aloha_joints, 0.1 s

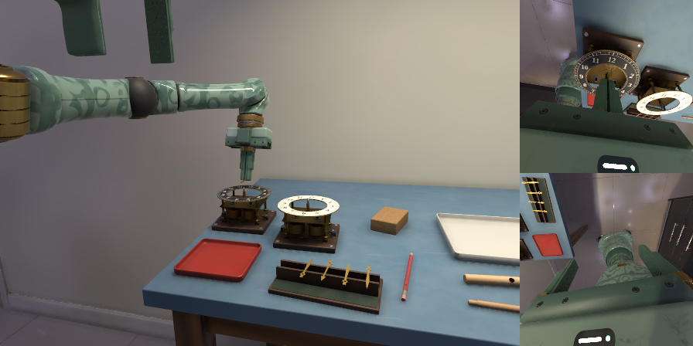R joints 141 3 -92 80 -91 120 -143, 410 43 383, 0 0 -100, 0 -100 0, 110. L joints 87 80 -77 51 149 -126 95, 393 640 118, -7 -34 -94, 98 -21 0, 1. Torso joints 259. Camera 539 -232 352, -12 96 -25, 99 12 -4
[1.520, 1.401, -1.337, 0.898, 2.592, -2.204, 1.656, 0.01, 2.461, 0.058, -1.606, 1.392, -1.597, 2.092, -2.488, 1.00, 0.259]

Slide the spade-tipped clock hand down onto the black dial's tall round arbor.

[1.504, 1.386, -1.337, 0.870, 2.581, -2.182, 1.626, 0.03, 2.461, 0.058, -1.606, 1.392, -1.597, 2.093, -2.488, 1.00, 0.259]
